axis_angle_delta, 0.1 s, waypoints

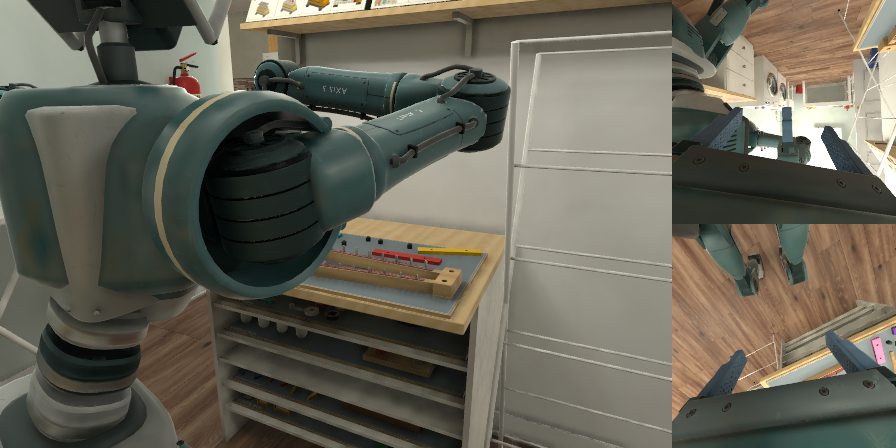R 285 41 262, 0 0 -100, 0 100 0, 110. L 282 202 284, -2 -90 -43, 96 -13 23, 110. Base. Camera -181 -545 460, 68 68 -29, 70 -71 -2

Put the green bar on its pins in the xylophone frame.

right position: 0.0 0.0 0.0
left position: -1.3 2.7 -5.0; rotation: 0.50 -0.59 -0.63 28.3
